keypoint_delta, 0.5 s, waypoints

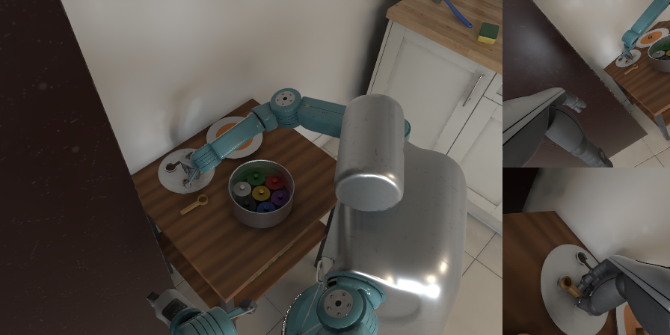R -194 1097 815, 8 99 9, -66 -1 75, 7, tips 15 34 124, 24 56 126, 6 57 125. L -129 778 228, 0 100 0, 75 0 -66, 96, tips 15 12 123, 21 -106 124, 4 -106 125. Base. Camera 1116, 0 79 61, 100 0 0

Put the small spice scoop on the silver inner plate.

R500498500505499495495499505t500496500i500504500m500504500 L500500500 B500500500
